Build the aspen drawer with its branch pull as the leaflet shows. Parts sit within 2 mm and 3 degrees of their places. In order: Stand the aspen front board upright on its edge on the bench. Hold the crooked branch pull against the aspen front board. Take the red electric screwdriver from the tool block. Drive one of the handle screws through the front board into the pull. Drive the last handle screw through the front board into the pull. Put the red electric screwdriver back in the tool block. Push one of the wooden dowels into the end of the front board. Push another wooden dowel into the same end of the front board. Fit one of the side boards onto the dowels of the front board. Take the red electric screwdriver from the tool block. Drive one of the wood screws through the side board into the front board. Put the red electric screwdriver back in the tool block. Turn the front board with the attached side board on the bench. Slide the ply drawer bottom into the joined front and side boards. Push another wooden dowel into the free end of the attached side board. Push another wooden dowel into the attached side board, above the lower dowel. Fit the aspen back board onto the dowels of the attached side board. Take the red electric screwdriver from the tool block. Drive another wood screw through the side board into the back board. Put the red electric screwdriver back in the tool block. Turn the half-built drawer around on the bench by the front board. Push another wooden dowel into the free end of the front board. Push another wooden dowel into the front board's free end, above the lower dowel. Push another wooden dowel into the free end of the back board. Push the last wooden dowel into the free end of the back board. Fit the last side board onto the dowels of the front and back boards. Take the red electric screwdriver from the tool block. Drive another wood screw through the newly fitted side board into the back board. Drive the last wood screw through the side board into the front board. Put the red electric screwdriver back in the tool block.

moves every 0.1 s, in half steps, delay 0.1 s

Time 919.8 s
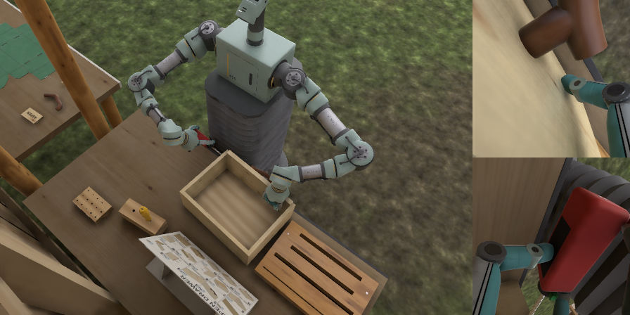C559 R457824471539583541564444553078t500495636i560541648m456546650e398766505 L540826397500600501569500573010t500520646i505491640m496491640e608749407

R495496504 L500506503
L500502503
L500498503
hold
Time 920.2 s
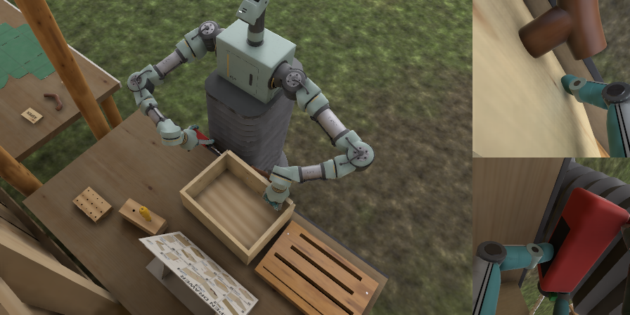C559 R457824471539582541564443552078t500495636i560541648m455546650e397766506 L540826397500600501569499573011t500520646i505491641m496491640e608749407

L500498503
hold
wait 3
R498496507
hold
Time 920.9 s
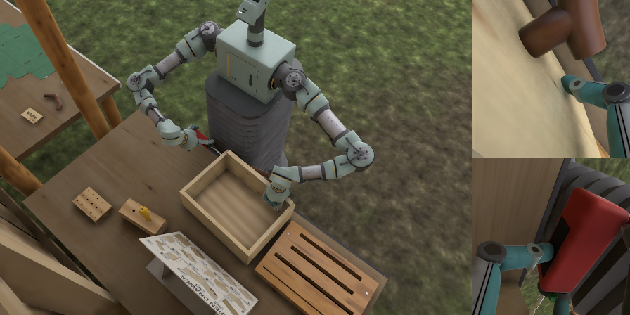C559 R456824471539582541564443552078t500495636i560541648m455546650e397766506 L540826397500600501569499573011t500519646i505491641m496491640e608748407

hold
hold
hold
R494498508 Lt500462474i470522468m529521469
R486498511498498501500 Lt500484492i487510490m513510490
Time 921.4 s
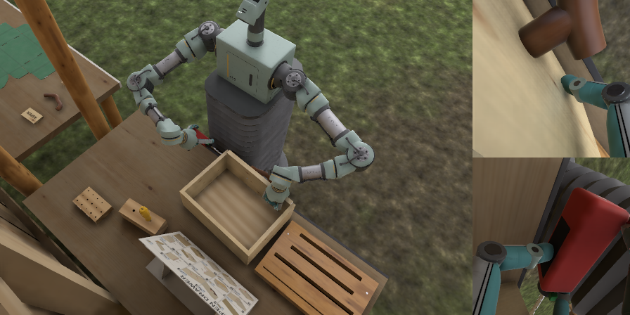C559 R456824472539582541564443552078t500495636i560541648m455546650e397766507 L540826397500600501569499573011t500519646i505491641m496491640e608748407

R471498516497496505500 L500496503t500501500i500500501m500500501
R460494514494492508500 L498492501t500502500i501499500m499499500
R446484497490482519500 L500484503t500503500i502499500m498499500
R436474475484472528500 L500474503t500503499i503499499m497499499
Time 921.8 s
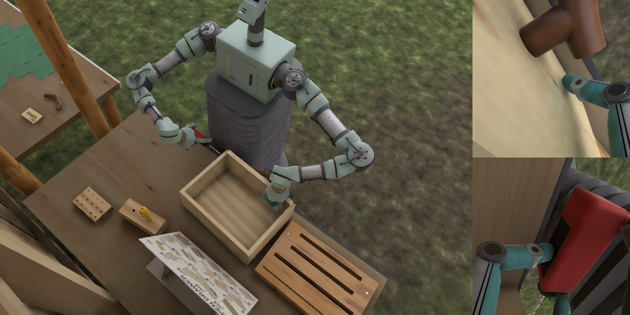C559 R453824473537583541564445554078t500495636i560541648m455546650e395765509 L540826397500600501569500573015t500522646i507490642m494490642e608748407

R427462449480460539500 L500452503t500512500i514495503m485495503
R424456433478454546500 L501432502t500520500i524490504m476490504
R424450420478448549500 L501408502t500525500i530487504m469487504
R425446414476446550500 L501392502t500520500i527488502m473488502
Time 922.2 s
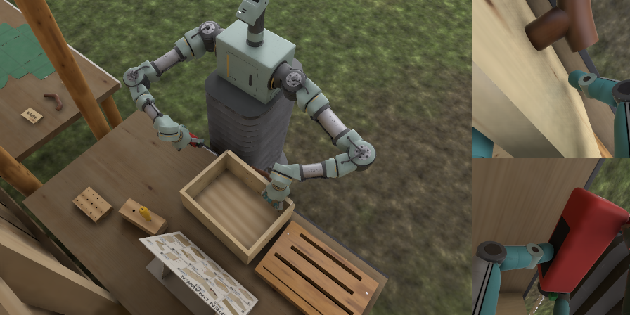C559 R443820468516591538561461569078t500496636i560541648m455546650e395757504 L540821397500600501569500573037t500533646i518486644m483486644e609747408

R426444413478444549500 L500382503m481492501
R428442412477442547500 L500382503
R431442409478442546500e528472459 L500400503i504498500
R434442407477442545500 L500422503
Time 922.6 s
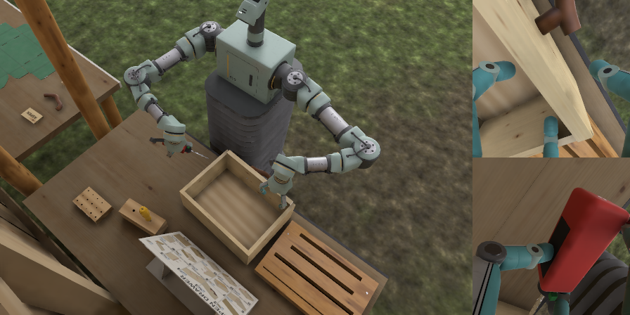C559 R430813454483595526546484587078t500496636i560541648m455546650e399748495 L540805397500600501569500573087t500553646i544474646m456474646e610742408

R437442404477442545500 L500450503
R439444403475442546500
R442444403474442544500
R446446402473442546500
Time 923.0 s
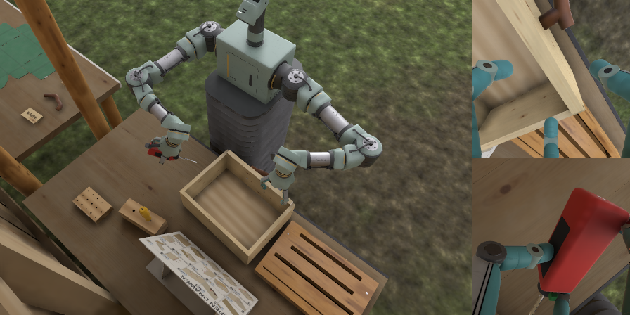C559 R420805439456590506519503598078t500496636i560541648m455546650e403746491 L540795397500600500569500573089t500553646i545473646m455474646e610739408

R447446401471444547500
R450448401471444547500
R452448400470448548500
R456450402469448551500
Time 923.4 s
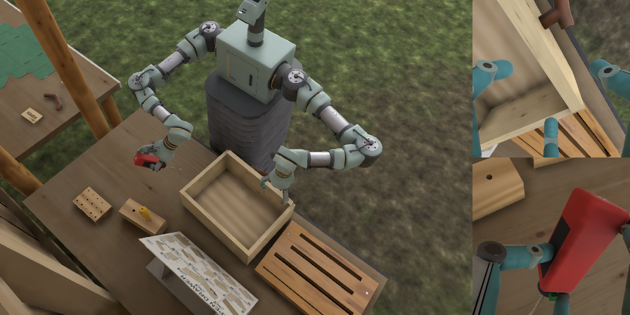C559 R411797423439576479487517598078t500496636i560541648m455546650e404752491 L540795397500600501569500573089t500553646i545473646m455474646e610739408

R457450403466452553500
R460450404465452555500
R464448405466454556500
R468448407466456559500
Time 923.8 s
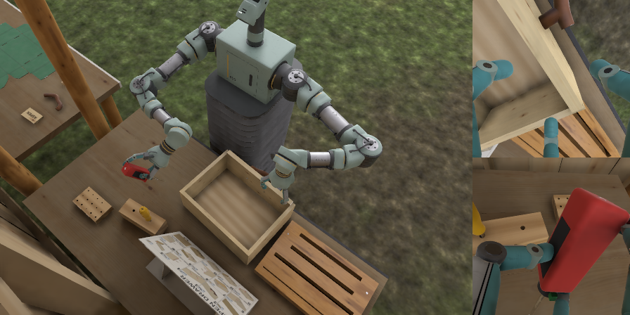C559 R404790407431554452459525588078t500496636i559542648m455546650e404757492 L540795397500600501569500573089t500553646i545473646m455474646e610739408

R472450412467458561500
R477454418468462559500
R483462429472466554500
R489476442477472547500
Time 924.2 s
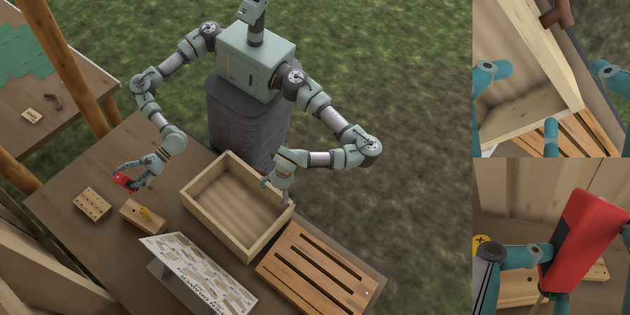C559 R399782392431523431434522572078t500496636i559542648m455546650e403755492 L540795397500600501569500573089t500553646i545473646m455474646e610739408

R494494461484478534500
R497510477
R498518491
R499518498
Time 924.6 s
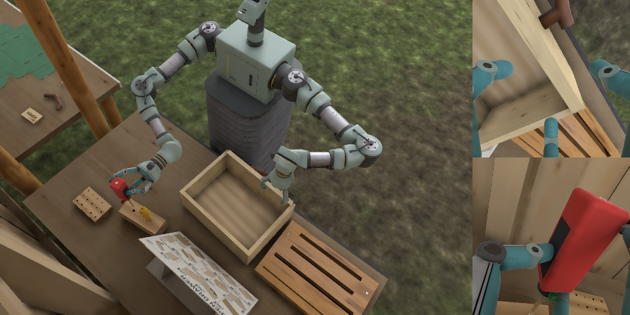C559 R398780384438501421422514561078t500496636i559542648m455546650e405755490 L540795397500600501569500573089t500553646i545473646m455474646e610739408

R500512503
hold
R501500504498500501500
hold
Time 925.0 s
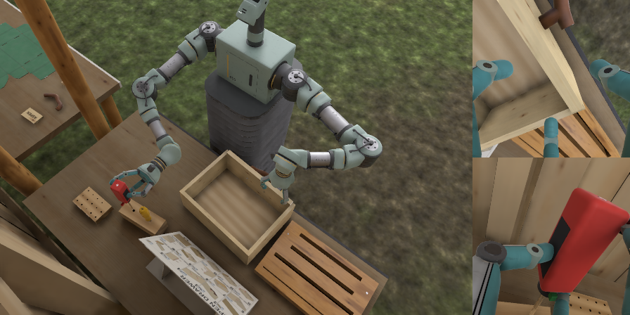C559 R398783383439500421421513560078t500496636i559542648m455546650e406757490 L540795397500600501569500573089t500553646i545473646m455474646e610739408

hold
hold
hold
R501500502
R501504502501500502500
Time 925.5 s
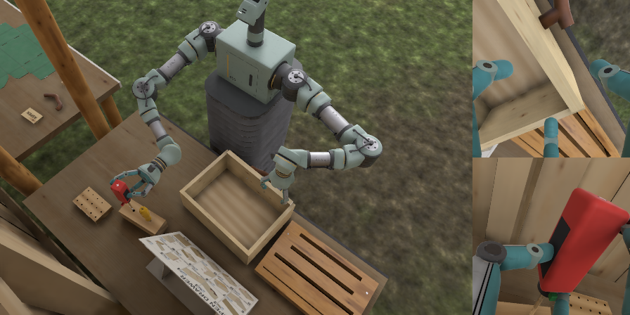C559 R398783384439500421421513560078t500496636i559542648m455546650e406757490 L540795397500600501569500573089t500553646i545473646m455474646e610739408

R503508503
R503510503
R503512503
R501512502
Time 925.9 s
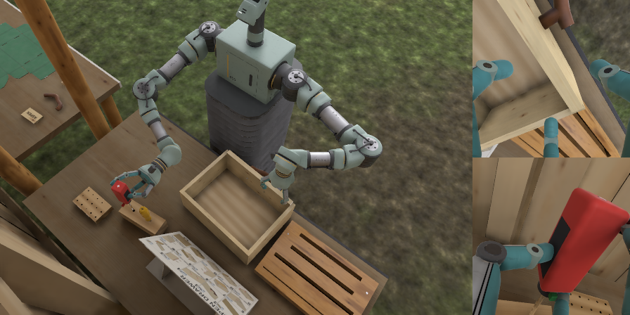C559 R398784383439500421421513560078t500496636i559542648m455546650e406758490 L540795397500600501569500573089t500553646i545473646m455474646e610739408

R500512503
R500512503
R501512504
R501512504
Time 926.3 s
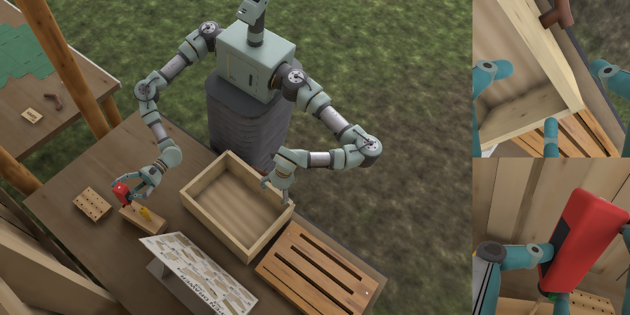C559 R398787383439500421421512560078t500496636i559542648m455546650e407759489 L540795397500600501569500573089t500553646i545473646m455474646e610739408

R501512504
R500512503
R500512503
R500512503
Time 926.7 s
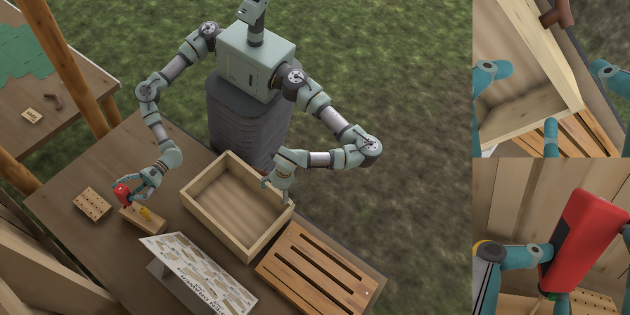C559 R398789383439500421421512560078t500496636i559542648m455546650e408761489 L540795397500600501569500573089t500553646i545473646m455474646e610739408

R501512504
R501514504
R501514504
R500514503
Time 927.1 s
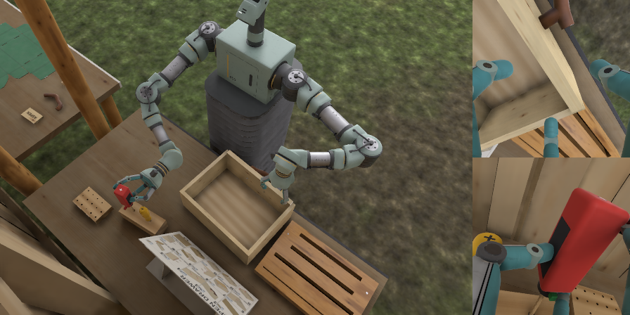C559 R398792383439500421421513560078t500496636i559542648m455546650e408762489 L540795397500600501569500573089t500553646i545473646m455474646e610739408

R500512503
R500512503
R501512504
R501512504
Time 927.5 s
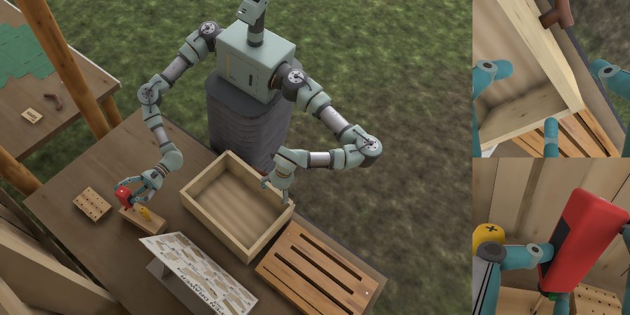C559 R398794383439500421421512560078t500496636i559542648m455546650e409764489 L540795397500600501569500573089t500553646i545473646m455474646e610739408

R501512504
R500512503
R500512503
R500512503
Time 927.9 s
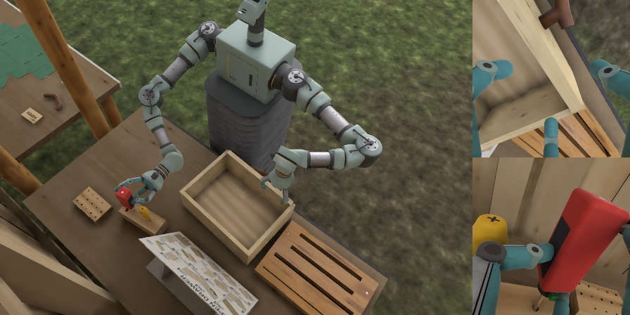C559 R398797383439500421421512560078t500496636i559542648m455546650e410766489 L540795397500600501569500573089t500553646i545473646m455474646e610739408

R500512503
R501512504
R501512504
R501510504
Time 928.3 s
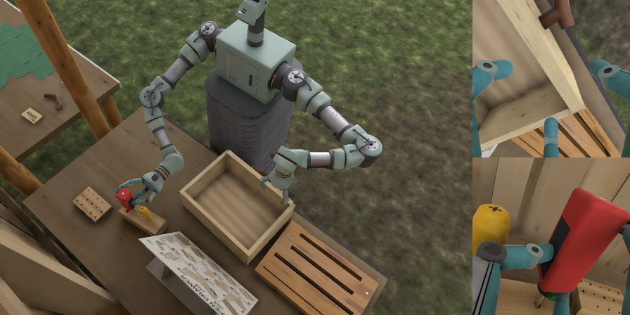C559 R398799383439500421421512560078t500496636i559542648m455546650e411767489 L540795397500600501569500573089t500553646i545473646m455474646e610739408

R500508503
R500506503
hold
hold
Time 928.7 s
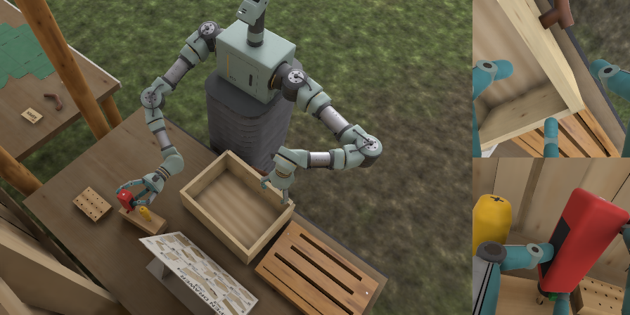C559 R398801383439500421421513560078t500496636i559542648m455546650e412768489 L540795397500600501569500573089t500553646i545473646m455474646e610739408

hold
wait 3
R501492504
hold
hold
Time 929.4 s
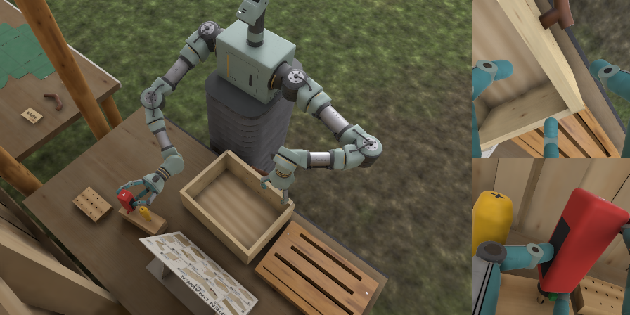C559 R398802383439500421421512560078t500496636i559542648m455546650e412769489 L540795397500600501569500573089t500553646i545473646m455474646e610739408

hold
hold
Rt500508492i509505499m494503501
Rt500478502i514506496m490500501
Rt500478499i517505494m489497501
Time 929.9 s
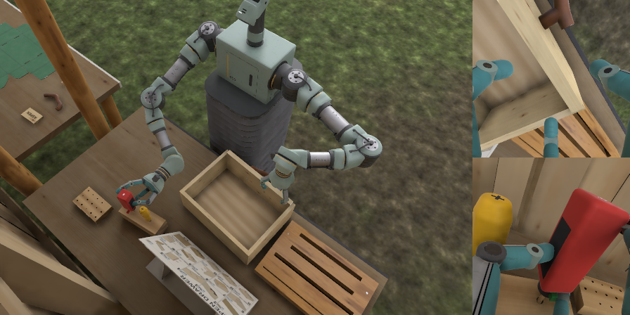C559 R398801383439500421421512560084t500496635i563546648m453549650e412768489 L540795397500600501569500573089t500553646i545473646m455474646e610739408

Rt500478500i522504490m485495500
Rt500483502i510504495m484497498
Rt500495504i500502500m483500496
R501500502t500500504i493499504m484506492
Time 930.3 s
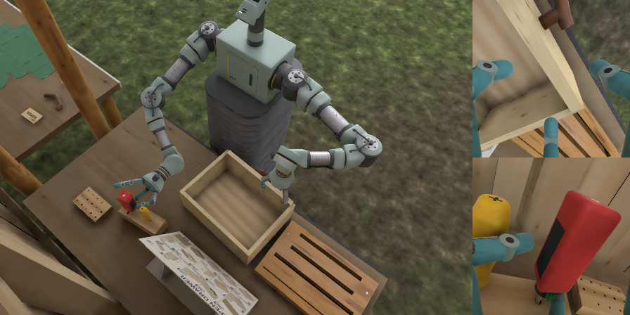C559 R398801384439500421421512560122t500470637i582550640m435548649e412768489 L540795397500600501569500573089t500553646i545473646m455474646e610739408

Rt500505502i494499503m491511492
Rt500500504i498497502m500503499
Rt500495505i500497500m505494503
Rt500493505i502497499m505489504
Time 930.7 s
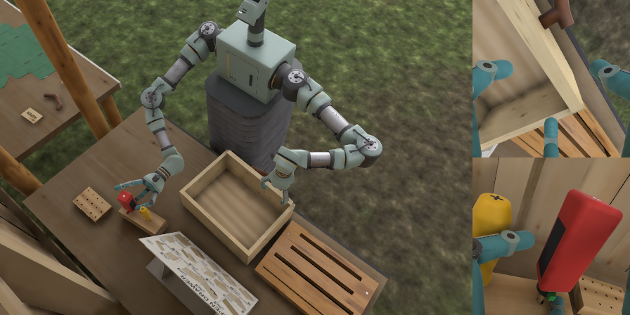C559 R398801383439500421421512560125t500471641i576549644m426554643e412768489 L540795397500600501569500573089t500553646i545473646m455474646e610739408

Rt500494503m502491502
Rt500496502i502499499m500494500
Rm499497500
L500496503
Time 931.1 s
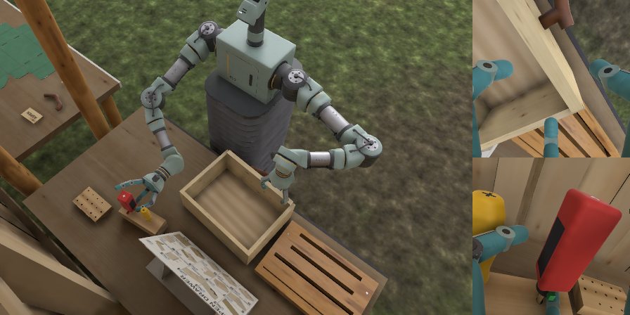C559 R398801383439500421421512560123t500464646i578546643m430542647e412768489 L540795397500600501569500573089t500553646i545473646m455474646e610739408

R499498506 L495488497
R502498509 L488478489
R504498515t500499500 L477460475
R509498524 L467444463
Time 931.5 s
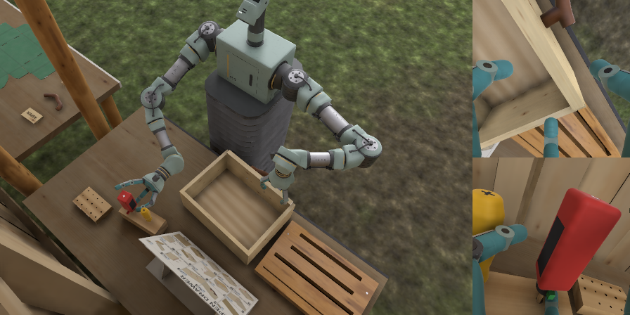C559 R398801384439500421421512560124t500463646i578546643m429542647e412768489 L540794396500600501569500573089t500553646i545473646m455474646e609739408

R518496534 L459434453
R527496545i500499500 L458430452
R538496556e482512525 L463438458
R547498567 L472450469
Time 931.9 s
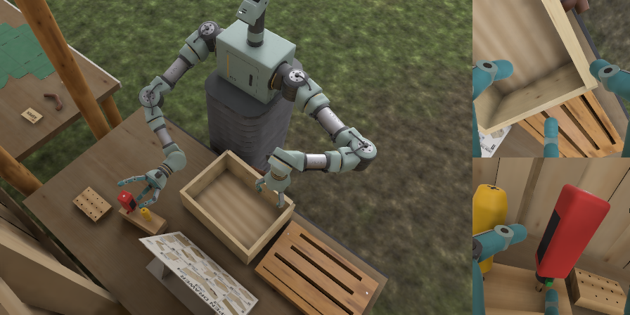C559 R401801388439500421421512560124t500462646i578545643m429542647e410769491 L534785389500600501569500573089t500553646i545473646m455474646e603737404

R544498583 L482468481
R535498593
R512496609498500501500
R493498614
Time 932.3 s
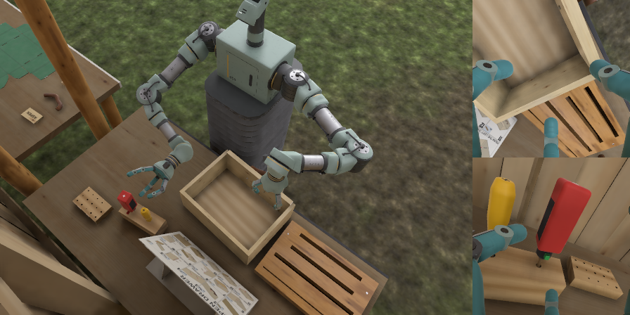C559 R407802400439500421421512560124t500462646i578545643m429542647e406772497 L531780385500600501569499573089t500553646i545473646m455474646e599735401

R481498606
R480496586
R486498555 L500496503
hold
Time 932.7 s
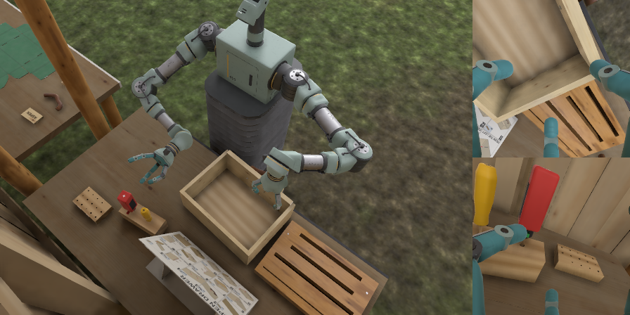C559 R405802415439500420421512560124t500462646i578545643m429542647e399775509 L531780385500600501569500573089t500553646i545473646m455474646e598735401

R497496513
hold
hold
hold
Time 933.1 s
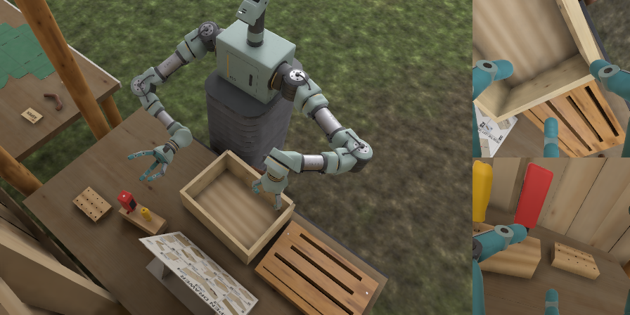C559 R405802417439499420421512560124t500462646i578545643m429542647e397775512 L531780385500600501569500573089t500553646i545473646m455474646e598735401

hold
hold
R500498503
hold
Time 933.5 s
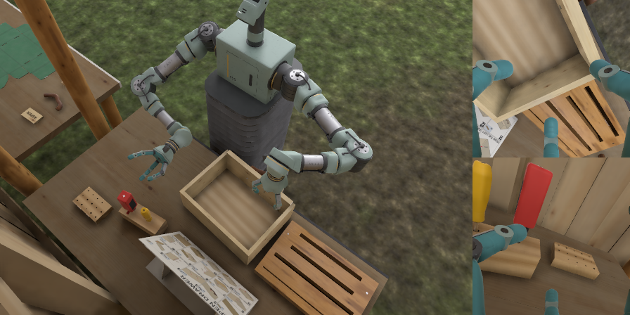C559 R405801417439499420421512560124t500462646i578545643m429542647e397775512 L531780385500600501569500573089t500553646i545473646m455474646e598735401

hold
hold
hold
hold
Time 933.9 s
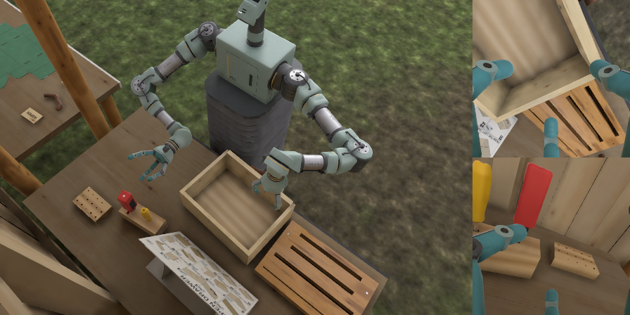C559 R405802417439499421421512560124t500462646i578545643m429542647e397775512 L531780385500600501569500573089t500553646i545473646m455474646e598735401

done
